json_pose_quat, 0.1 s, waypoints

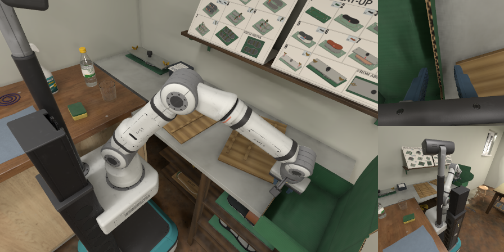R 387 -524 65, 34 -1 -94, 0 100 -1, 40. Base. Camera -182 -516 711, 57 46 -68, 68 -73 8
{"arm": {"position": [0.387, -0.524, 0.065], "rotation": [0.170, 0.002, 0.985, -0.004], "gripper": 0.040}, "base": [0.000, 0.000, 0.000]}

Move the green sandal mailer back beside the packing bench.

{"arm": {"position": [0.389, -0.524, 0.056], "rotation": [0.171, -0.002, 0.985, -0.004]}}
